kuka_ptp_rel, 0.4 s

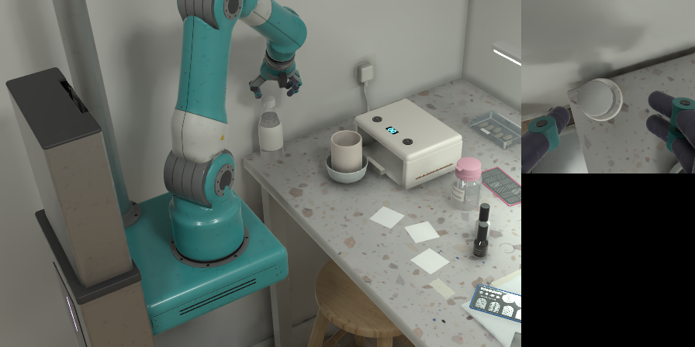R joints -30 10 121 32 39 2, 352 263 176, 12 49 -86, 97 -24 -1, 53, tips 0 -34 122, 10 34 123, -10 33 123. Torso joints 472. Camera -308 -1014 992, 35 73 -58, 88 -48 -7

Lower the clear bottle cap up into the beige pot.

PTP_REL {A1 -1.30, A2 0.63, A3 0.04, A4 3.17, A5 0.26, A6 -5.12}
GRIP(53.9)
